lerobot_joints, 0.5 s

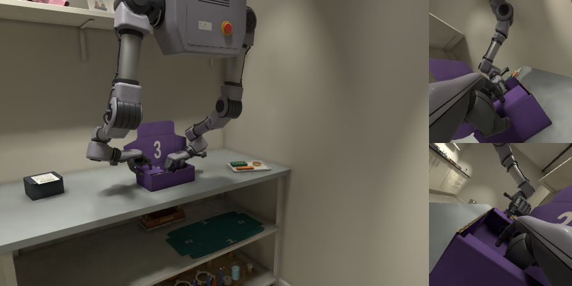R joints -3 -8 69 56 -79 -112, 277 -5 25, -2 44 -90, -5 90 44, 13, tips 16 28 124, 22 67 125, 5 43 74, -11 40 66, -27 37 59. L joints -13 11 86 81 -81 -104, 265 126 81, 4 -52 -85, -6 85 -52, 18, tips 15 -24 124, 23 -70 126, 5 -43 74, -11 -40 66, -27 -38 60. Torso joints 678. Base. Camera -894 579 461, 79 -57 -21, -58 -81 0
{"right_j1.pos": -2.9, "right_j2.pos": -7.9, "right_j3.pos": 68.8, "right_j4.pos": 56.4, "right_j5.pos": -79.5, "right_j6.pos": -111.6, "right_grip.pos": 13, "right_thumb_x.pos": 15.6, "right_thumb_y.pos": 27.6, "right_thumb_z.pos": 123.7, "right_index_x.pos": 22.3, "right_index_y.pos": 67.0, "right_index_z.pos": 125.4, "right_middle_x.pos": 5.0, "right_middle_y.pos": 43.2, "right_middle_z.pos": 74.4, "right_ring_x.pos": -11.3, "right_ring_y.pos": 40.1, "right_ring_z.pos": 65.8, "right_little_x.pos": -27.0, "right_little_y.pos": 37.4, "right_little_z.pos": 59.1, "left_j1.pos": -12.8, "left_j2.pos": 10.6, "left_j3.pos": 86.5, "left_j4.pos": 80.9, "left_j5.pos": -81.1, "left_j6.pos": -104.2, "left_grip.pos": 18, "left_thumb_x.pos": 14.8, "left_thumb_y.pos": -24.3, "left_thumb_z.pos": 124.0, "left_index_x.pos": 22.6, "left_index_y.pos": -70.3, "left_index_z.pos": 125.5, "left_middle_x.pos": 5.0, "left_middle_y.pos": -43.3, "left_middle_z.pos": 74.3, "left_ring_x.pos": -11.3, "left_ring_y.pos": -40.1, "left_ring_z.pos": 66.1, "left_little_x.pos": -27.0, "left_little_y.pos": -37.7, "left_little_z.pos": 59.6, "t1.pos": 678.3, "forward.pos": 0.0, "left.pos": 0.0, "turn_left.pos": 0.0}

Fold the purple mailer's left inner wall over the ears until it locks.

{"right_j1.pos": -2.2, "right_j2.pos": -7.6, "right_j3.pos": 66.5, "right_j4.pos": 57.3, "right_j5.pos": -78.7, "right_j6.pos": -113.3, "right_grip.pos": 41, "right_thumb_x.pos": 11.1, "right_thumb_y.pos": 0.8, "right_thumb_z.pos": 124.7, "right_index_x.pos": 22.0, "right_index_y.pos": 66.6, "right_index_z.pos": 125.4, "right_middle_x.pos": 5.0, "right_middle_y.pos": 43.5, "right_middle_z.pos": 73.8, "right_ring_x.pos": -11.6, "right_ring_y.pos": 40.7, "right_ring_z.pos": 65.1, "right_little_x.pos": -27.1, "right_little_y.pos": 37.6, "right_little_z.pos": 59.0, "left_j1.pos": -12.9, "left_j2.pos": 9.9, "left_j3.pos": 84.7, "left_j4.pos": 77.8, "left_j5.pos": -80.0, "left_j6.pos": -105.3, "left_grip.pos": 0, "left_thumb_x.pos": 15.7, "left_thumb_y.pos": -31.5, "left_thumb_z.pos": 122.9, "left_index_x.pos": 21.5, "left_index_y.pos": -60.8, "left_index_z.pos": 123.3, "left_middle_x.pos": 5.0, "left_middle_y.pos": -43.3, "left_middle_z.pos": 71.2, "left_ring_x.pos": -11.3, "left_ring_y.pos": -40.1, "left_ring_z.pos": 62.9, "left_little_x.pos": -27.0, "left_little_y.pos": -37.7, "left_little_z.pos": 57.6, "t1.pos": 677.3, "forward.pos": 0.0, "left.pos": 0.2, "turn_left.pos": 0.0}
